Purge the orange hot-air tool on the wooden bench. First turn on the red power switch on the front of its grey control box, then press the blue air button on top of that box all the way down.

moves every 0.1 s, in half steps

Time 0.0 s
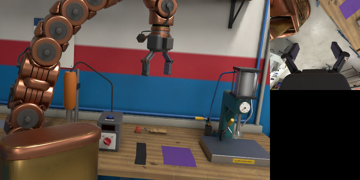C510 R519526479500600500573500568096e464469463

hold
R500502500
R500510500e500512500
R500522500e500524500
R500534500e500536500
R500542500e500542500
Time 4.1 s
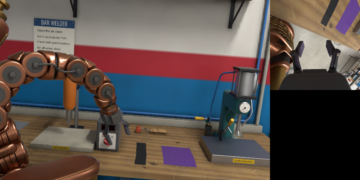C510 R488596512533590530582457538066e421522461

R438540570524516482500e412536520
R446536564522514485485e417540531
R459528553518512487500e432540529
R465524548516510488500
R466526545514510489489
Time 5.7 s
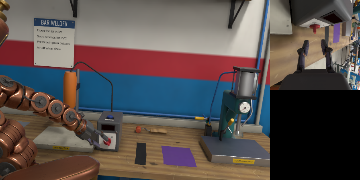C510 R469615545564563545571429498040e386551482

hold
R508506512500500500497
R513512523500500500489
R518516529
R518516529502500499487
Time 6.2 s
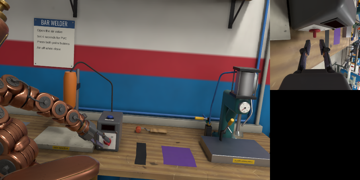C510 R472617550564563545571429498026e388550488

R515516526
R512512521500500500477
R508506516
R505504511501500502500
R500500504502498508500
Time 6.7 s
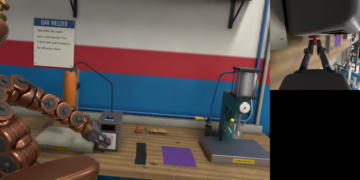C510 R474619554563563544571430498010e392551494

R499502503502498517500
R499502503502500528500
R499502503502500537500
R501502502502500541500
R502502504502500541500
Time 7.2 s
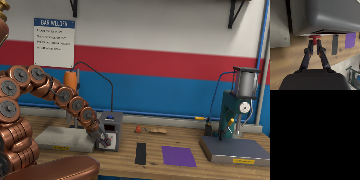C510 R474619554542579545589454498010e408539491

R500502504501500539500e575470495
R500502504503502539500
R500502504504502540500
R500502504504502540500
R500502504504502540500
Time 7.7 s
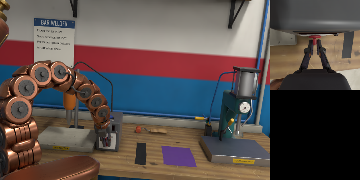C510 R474619554511588546599488498010e429533489

R500502504504502540500
R500502504504502540500
R500502504503502539500
R500502504504502540500
R500502504504502540500
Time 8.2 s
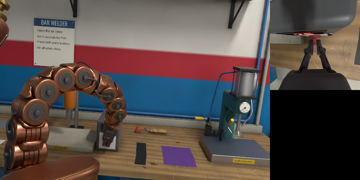C510 R474619554478586547597525498010e451533488

R500502504504502540500e576520501
R500502504504502540500
R500502504503502539500
R500502504503504539500
R500502504502504541500
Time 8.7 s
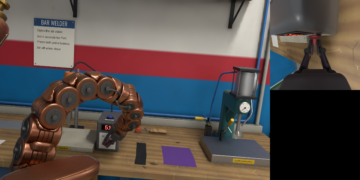C510 R475619554450572548581558498010e471540488

R500502504501502539500
R500502504502502532500
R500502504502504521520
R500502504501504511500
hold
